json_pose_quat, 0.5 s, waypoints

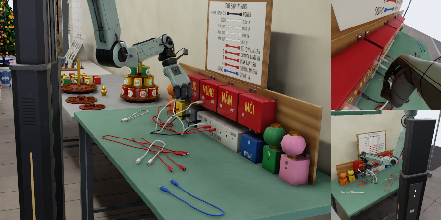R 425 321 128, 14 24 -96, 38 -91 -18, 0, tips 21 44 128, 26 66 132, 8 55 75, -14 52 67. Base. Camera 313 -1598 546, 1 97 -23, 100 -1 2
{"arm": {"position": [0.425, 0.321, 0.128], "rotation": [0.108, -0.972, -0.186, -0.091], "gripper": 0.000, "thumb": [0.021, 0.044, 0.128], "index": [0.026, 0.066, 0.132], "middle": [0.008, 0.055, 0.075], "ring": [-0.014, 0.052, 0.067]}, "base": [0.000, 0.000, 0.000]}

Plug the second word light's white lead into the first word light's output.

{"arm": {"position": [0.435, 0.324, 0.127], "rotation": [0.108, -0.973, -0.181, -0.090], "thumb": [0.022, 0.052, 0.124], "index": [0.027, 0.056, 0.126], "middle": [0.008, 0.055, 0.076]}}
